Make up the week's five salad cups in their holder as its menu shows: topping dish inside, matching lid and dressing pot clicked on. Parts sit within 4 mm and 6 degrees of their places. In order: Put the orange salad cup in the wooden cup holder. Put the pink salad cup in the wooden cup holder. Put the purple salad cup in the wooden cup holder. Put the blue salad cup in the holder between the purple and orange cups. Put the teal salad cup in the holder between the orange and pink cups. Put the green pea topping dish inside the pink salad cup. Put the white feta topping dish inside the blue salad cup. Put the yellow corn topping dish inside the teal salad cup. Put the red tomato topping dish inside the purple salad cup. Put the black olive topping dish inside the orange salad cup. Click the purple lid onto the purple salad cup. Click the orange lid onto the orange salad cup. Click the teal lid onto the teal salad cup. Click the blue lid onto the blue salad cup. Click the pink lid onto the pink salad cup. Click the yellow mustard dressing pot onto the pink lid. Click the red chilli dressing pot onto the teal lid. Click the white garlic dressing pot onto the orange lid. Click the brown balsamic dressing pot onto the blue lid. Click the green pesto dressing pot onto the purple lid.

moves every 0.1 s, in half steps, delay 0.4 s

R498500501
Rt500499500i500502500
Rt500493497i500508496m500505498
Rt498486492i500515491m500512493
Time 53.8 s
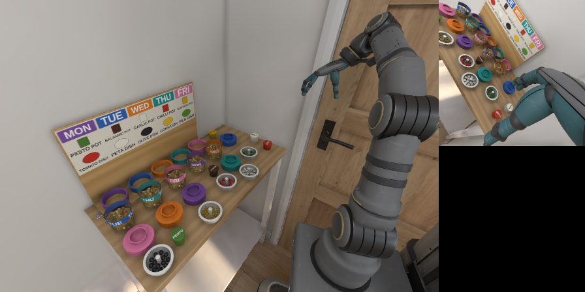C534 R582560411500600500407500536081t513490603i518589604m503590605e584543336

Rt500483489i500519488m500517489
Rt498486489i500517487m500516488
Ri500512489
Ri500505494
Rt501498498i500501498
Rt503499499
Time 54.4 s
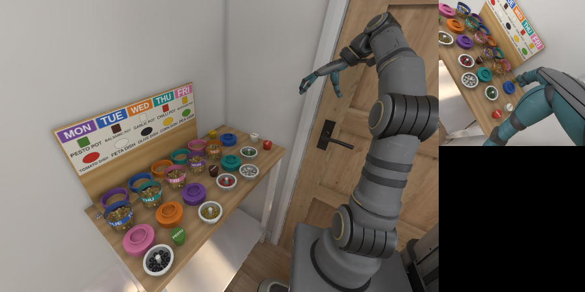C534 R582560411500600500407499536081t512475595i518603597m503603597e584544336

R498494500
R498480500e500482500
R498462500e500464500
R498446501e501452502
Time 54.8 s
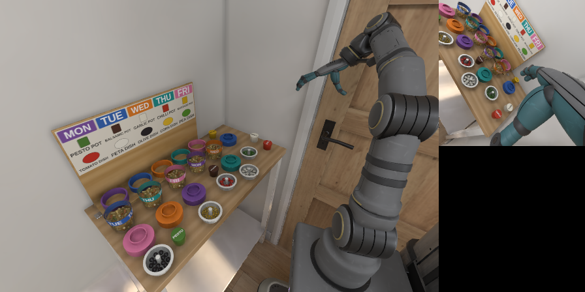C534 R582560411500600500407499536081t511469589i518611590m503611591e584544336

R498444501e501450504
R500448502e500450502
R500462500e499450496
hold
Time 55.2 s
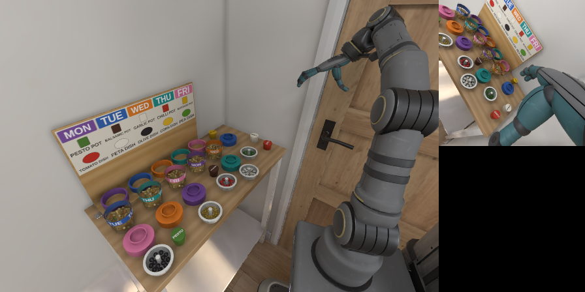C534 R582556411500600500407499536081t513469589i518610590m503611591e585541336

hold
hold
hold
hold
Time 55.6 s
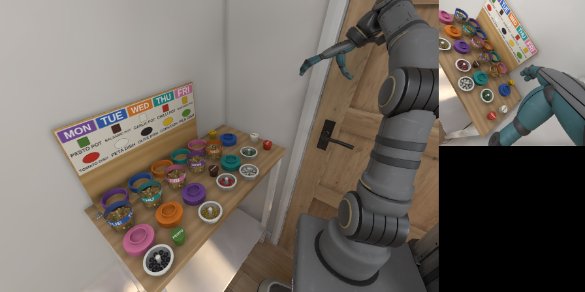C534 R582547411500600500407499536081t513469589i518610590m503611591e585532337

hold
B505501494
B516503480
B530506462
B541508447
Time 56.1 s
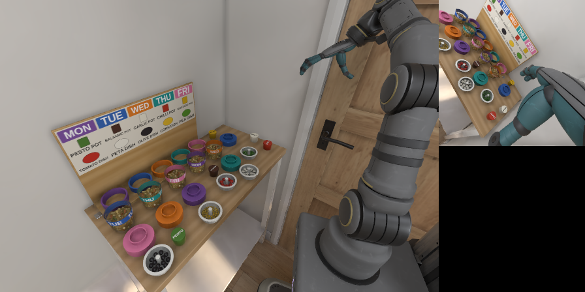C534 R582547411500600500407499536081t513469589i518610590m503611591e585530336

R491500502 B549509438
B551509434
B549509436
B543508445
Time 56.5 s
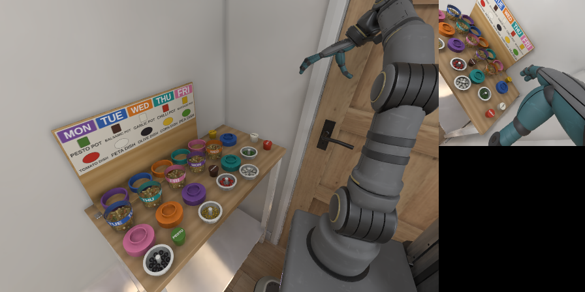C534 R581547413499600500410499543081t513469589i518610590m503611591e580530338

B533506458
B519503476
hold
hold
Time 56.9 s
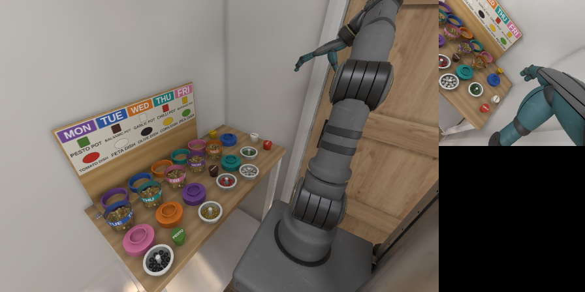C534 R579547419500600500420500560081t513469589i518610590m503611591e564530345

hold
hold
hold
hold
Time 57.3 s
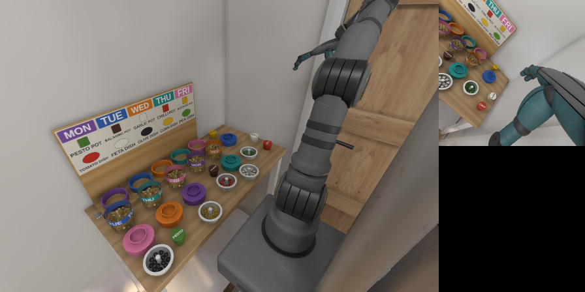C534 R579547421500600500423500564081t513469589i518610590m503611591e558530349

hold
R488506505t499505504i500494504m500495504
R468518513500502500500t499510508i500489508m500489508
R441534523500504500500t500511509i500488509m500488509
R414548533500510500500t500508506i500496503m500495504
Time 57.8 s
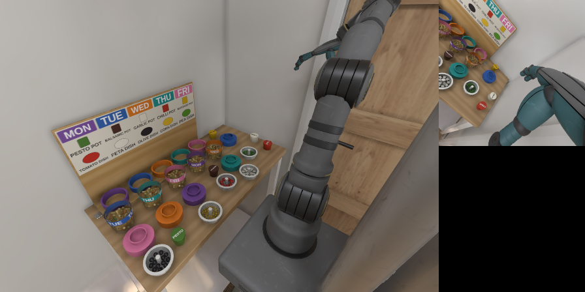C534 R579547421500600500423499564081t513469589i518610590m503611591e558530349

R396560539500514500500t500505503i500496503m500496503
R390566540500516500500t500503502i500495503m500497501
R388568539500516500500t500494495i500499500m500498501
R390570538500516500500t500498498i500499500
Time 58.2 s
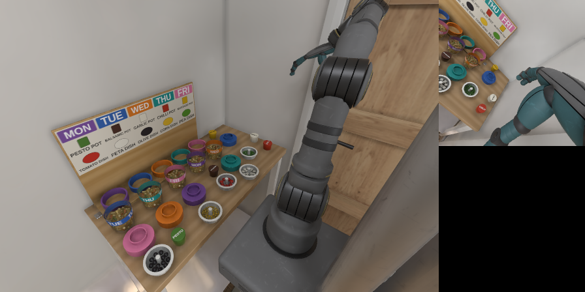C534 R573551423500600500425499566081t513478597i518600598m503600599e556529347

R391572536500518500500t500507503i500495502m500497501
R392574532502518499500t501526508i500483506m500491502
R392576530502518499500t500499499i500501500m500501500
R393578528502516500500t500501500i500501500m500501500
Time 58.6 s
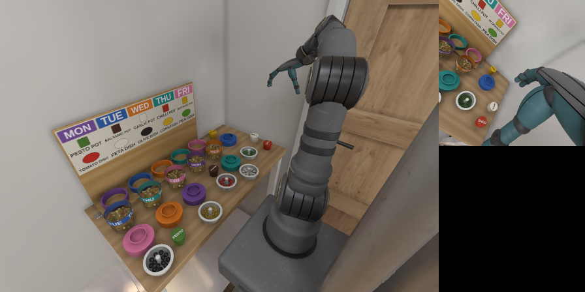C534 R553563430499600500432500573081t513478597i518597599m503598600e549528341

R395580526500516500500t500489496i500510496m500505499
R395582524500516500500i500505498
R396584523500516500500
R399586519502518500500
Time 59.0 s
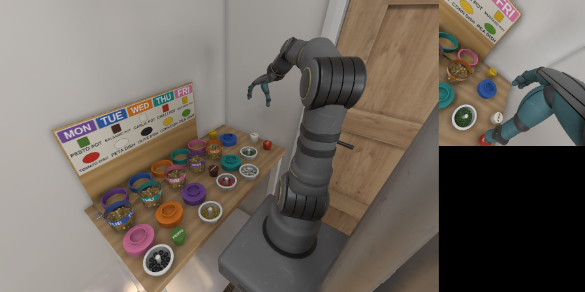C534 R534577436500600500440500580081t513489602i518590602m503594602e546527339

R400588515502518500500
R403592512502518500500
R407596509500516502500
R417602505500516502500
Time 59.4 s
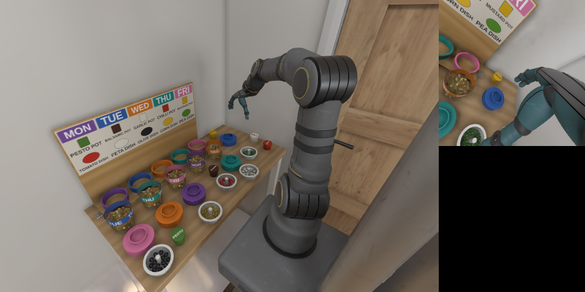C534 R515592440500600499449501586081t513482599i518597600m503597601e545528343

R432600500501516502500
R455588498502512500500
R476564498502510500500
R492534500
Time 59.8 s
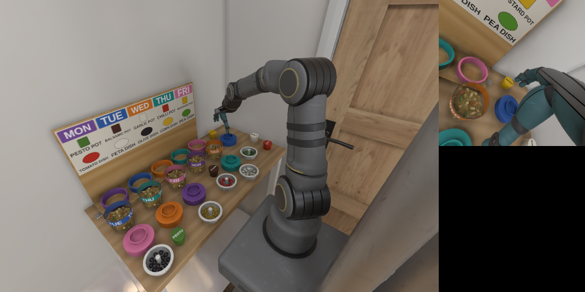C534 R498609442500600499458501591081t513482599i518597600m503597601e541530352

hold
R502502500500500500500
hold
hold
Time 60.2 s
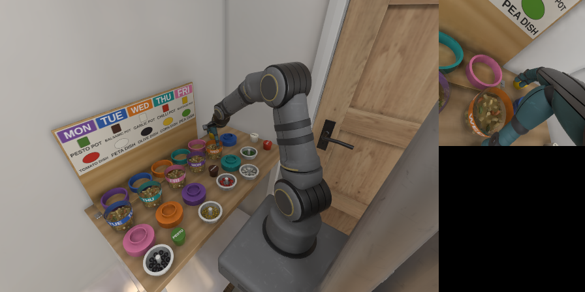C534 R490624442500600500465500594081t513482599i518597600m503597601e533534359

hold
R500510502
R501534502
R503546503
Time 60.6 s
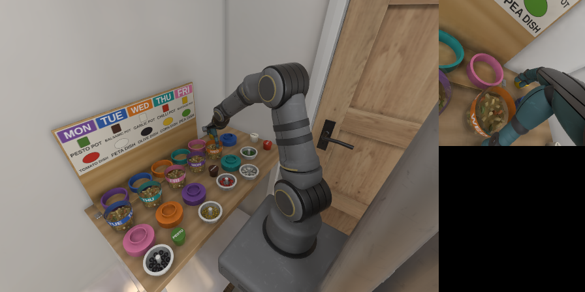C534 R490624442500600500466500594081t513482599i518597600m503597601e532535360

R504534501
R502514500
hold
hold
Rt499501501i500498501m500498501
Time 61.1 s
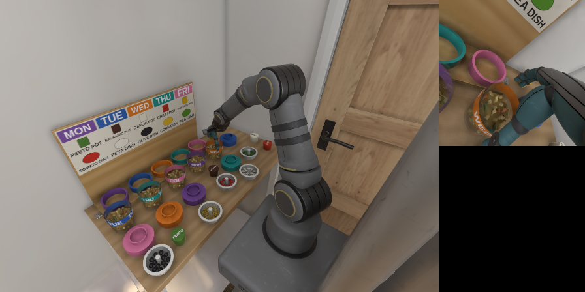C534 R491630442500600500466500594081t513482599i518597600m503597601e530537362

Rt499507504i500492504m500492504
R500502502t500511505i500489505m500488504
Rt500510504i500489504m500488503
R500502500t500512502i500491502m500490501
Rt500502500i500504498
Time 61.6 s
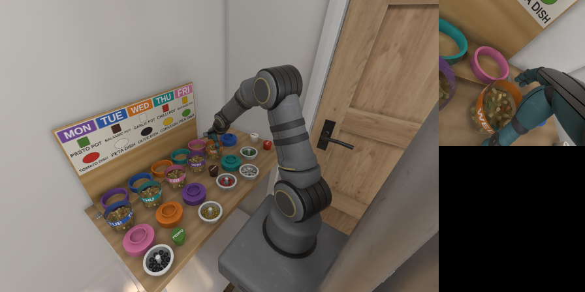C534 R491631442500600500466500594081t513482599i518597600m503597601e530537362

Rt500498499i500496501m500499500
Rt500503501i500492502m500498500
Rt500509503i500487503m500496501
Rt500512503i500489502m500496501
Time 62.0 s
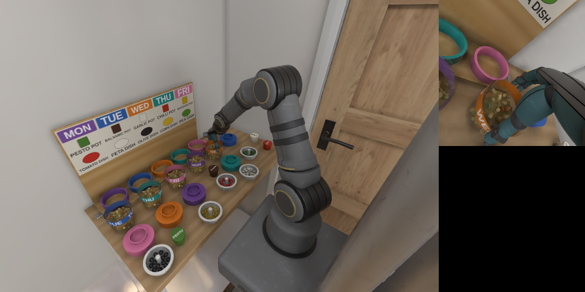C534 R491631442500600500466500594081t512491603i518586604m503584605e530537363

R500498502t501514503i500488501m500492500
R500480502t501518504i499486501
R500454502500504500500
R498418500500508500500
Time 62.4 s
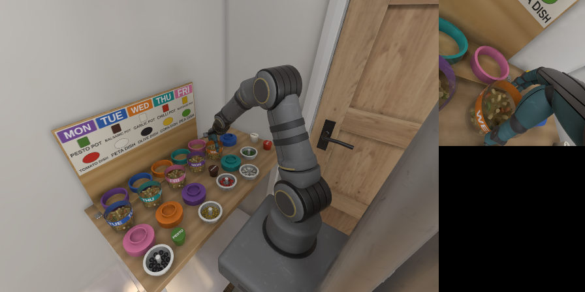C534 R491631442500600500466500594080t512490603i518583605m503583605e530537362

R495394497500514500500
R474390488500516500500
R448400477500518500500
R418430464500518500500
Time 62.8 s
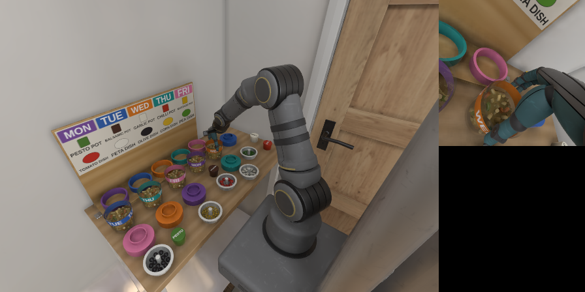C534 R491627442500600500467500594080t513489603i518582605m503581605e532535360

R402458456500518500500
R391484449500518500500
R387498448500518500500
R387504448500520500500
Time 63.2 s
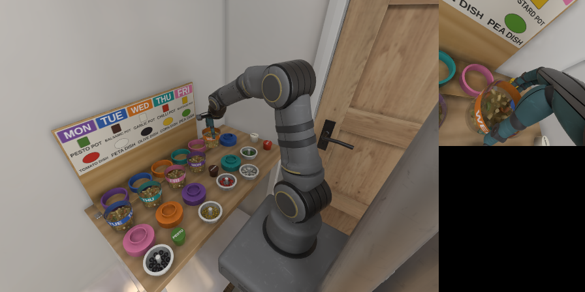C534 R487610440500600500475500597080t513489603i518582605m503581605e532532353

R387506448500518500500
R387510448500518500500
R389516447500518502500
R399534451500518502500t499518504
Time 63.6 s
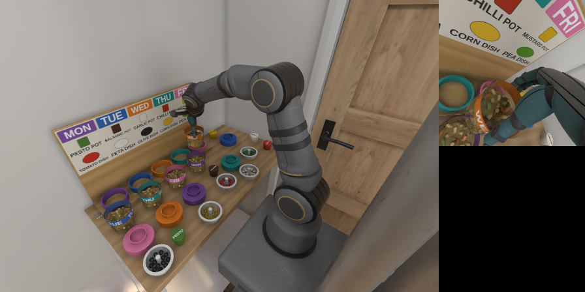C534 R468605431500600500486500599080t513489603i518582605m503581605e525533351

R411552458500516500500
R439562471500514500500
R464558485500512500500
R489538495
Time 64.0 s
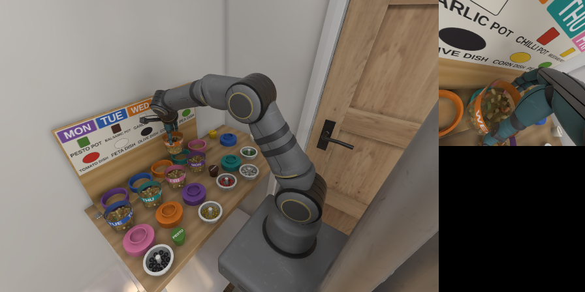C534 R447607422500600500498500600080t513489603i518582605m503581605e513540352

R498518500
hold
hold
hold
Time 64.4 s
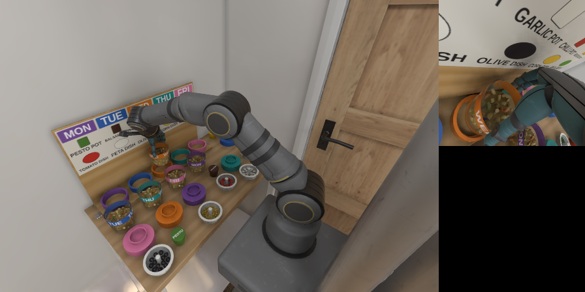C534 R434617416501600500508500600080t512488603i518582605m503581605e501549353

R503504503
R505512503
R505524503
R503530503
R500534502
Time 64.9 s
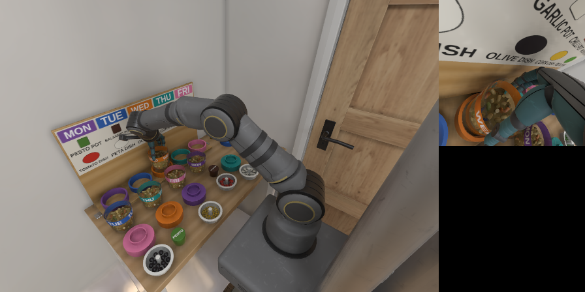C534 R434620416500600500509500600080t512488603i518582605m503581605e500550353

R500532502
R500522500
Rt501519504m501494500
R502500500
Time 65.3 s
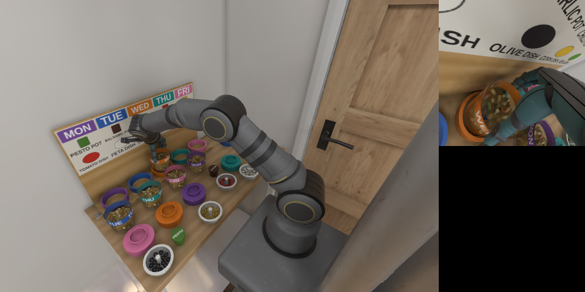C534 R434624416500600500509500600080t512488603i518582605m503581605e499552353

hold
hold
hold
hold
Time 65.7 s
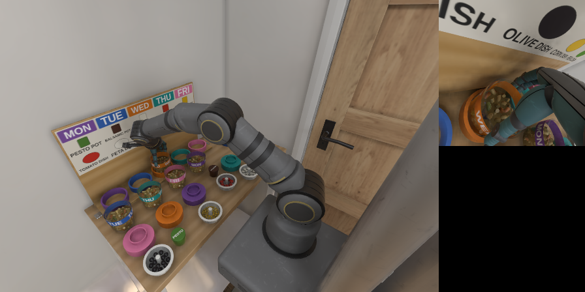C534 R434628416500600500509500600080t512489603i518582605m503581605e498553353

R502498500
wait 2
Rt500509502i500493501m500497500
Rt499500500i500500501m500499500
R501496502t500499500i500501500m500501500
Rt500499499i500501500m500502500
R502492500t500499499i500501500m500503500
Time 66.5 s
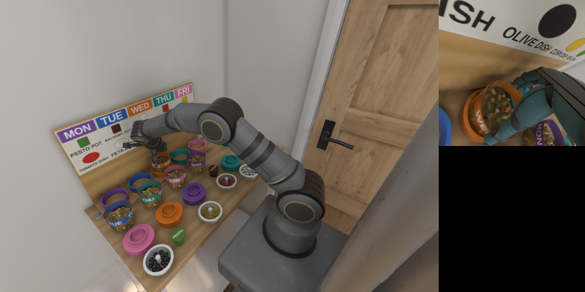C534 R434628416500600500509500600080t512489603i518582605m503581605e498553353

R502486500t500498498i500503500m500503500
R502474500t500492496i500511496m500512497
R501456502t498491495i500512494m500513495
R515456487t499495497
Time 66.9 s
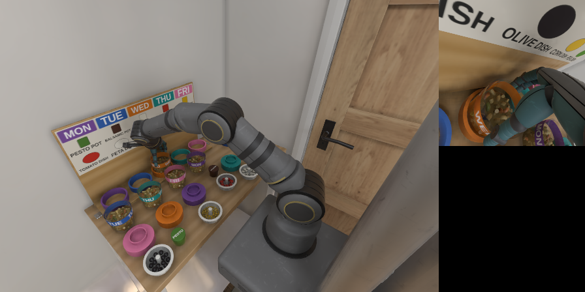C534 R434628416500600500509500600081t512487602i518584605m503583605e499553353

R538472460t501500500
R563494433
R580508416500500500500t503502501
R578516422t500501500
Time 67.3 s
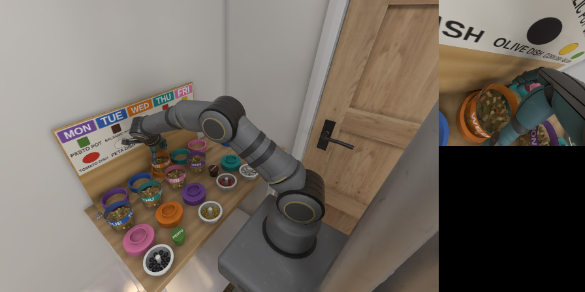C534 R435624416500600500509500600081t512481599i518593602m503593603e500551353

R565522435500500500500
R543520459
R521514480
hold
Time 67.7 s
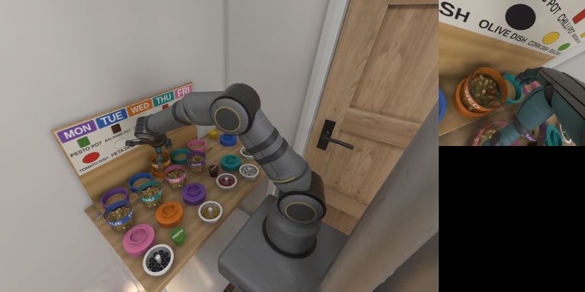C534 R444621406500600500509500600081t513481599i518597599m503598600e508541346

hold
hold
hold
R500512502
